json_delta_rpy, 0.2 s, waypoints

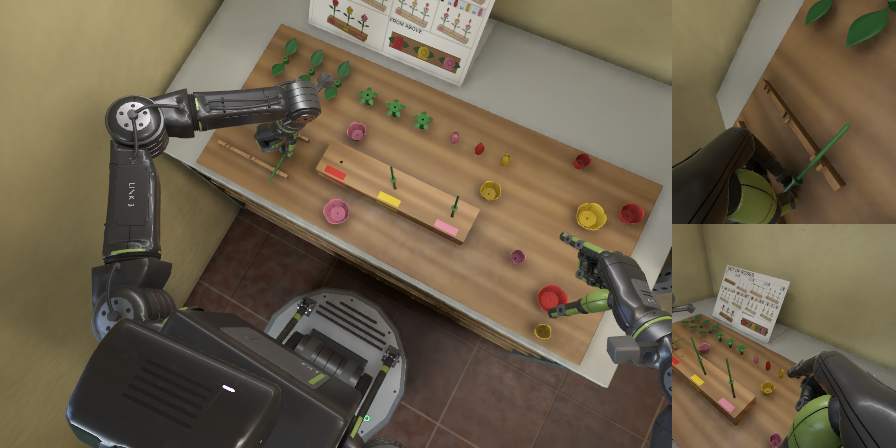R 419 -318 277, -9 53 -84, 95 30 8, 72, tips 15 -12 123, 16 105 124, 6 44 74, -10 40 66, -22 39 60. L 452 277 29, -34 -19 -92, 0 -98 20, 0, tips 15 -38 124, 16 -54 126, 6 -44 70, -10 -41 62, -22 -40 56. Base. Camera 231 -142 1017, 12 22 -97, 49 -86 -14

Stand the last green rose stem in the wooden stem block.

{"right": {"position": {"x": 0.0, "y": 0.4, "z": 0.1}, "rotation": {"roll": -0.4, "pitch": 0.1, "yaw": -0.2}, "grip": 0.74, "thumb": {"thumb_x": -0.2, "thumb_y": 0.3, "thumb_z": 0.1}, "index": {"index_x": 0.2, "index_y": 0.2, "index_z": 0.4}, "middle": {"middle_x": 0.0, "middle_y": 0.0, "middle_z": -0.1}, "ring": {"ring_x": -0.1, "ring_y": -0.6, "ring_z": 0.1}, "little": {"little_x": 0.8, "little_y": -0.4, "little_z": -0.4}}, "left": {"position": {"x": 0.5, "y": -0.8, "z": 18.5}, "rotation": {"roll": 0.1, "pitch": -0.3, "yaw": -0.6}, "thumb": {"thumb_x": 0.2, "thumb_y": -3.8, "thumb_z": -1.1}, "index": {"index_x": 1.0, "index_y": 4.8, "index_z": -1.0}, "middle": {"middle_x": 0.0, "middle_y": 0.2, "middle_z": -0.8}, "ring": {"ring_x": -0.1, "ring_y": -0.1, "ring_z": 0.1}, "little": {"little_x": 0.2, "little_y": -0.5, "little_z": -0.7}}, "base": {"forward": -0.1, "left": 0.2, "turn_left": 0.0}}
